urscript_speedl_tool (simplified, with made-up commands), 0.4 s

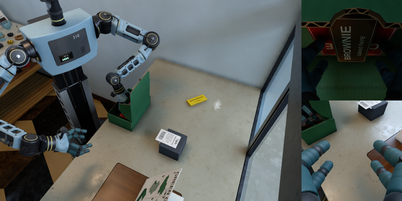R -292 831 525, 77 50 39, 46 0 -89, 64, tips 19 -40 131, 19 40 131, -19 40 131, -19 -40 131. L -115 979 844, 40 89 -20, 45 0 89, 80, tips 19 48 131, 19 -48 131, -19 -48 131, -19 48 131. Base. Camera 1024, 0 73 68, 100 0 0

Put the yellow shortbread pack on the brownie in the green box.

right: speedl(in_tool([0.000, 0.000, 0.000, 0.00, 0.00, 0.00]), a=5)
right: rq_move(109)
right: set_thumb([0.000, 0.000, 0.000])
right: set_index([0.000, 0.000, 0.000])
right: set_middle([0.000, 0.000, 0.000])
right: set_ring([0.000, 0.000, 0.000])
left: speedl(in_tool([-0.034, -0.002, -0.067, 0.00, 0.00, 0.00]), a=5)
left: rq_move(65)
left: set_thumb([0.000, 0.004, 0.001])
left: set_index([0.000, -0.003, 0.001])
left: set_middle([0.000, -0.004, 0.000])
left: set_ring([0.000, 0.004, 0.000])
set_base([0.000, 0.000, 0.000])
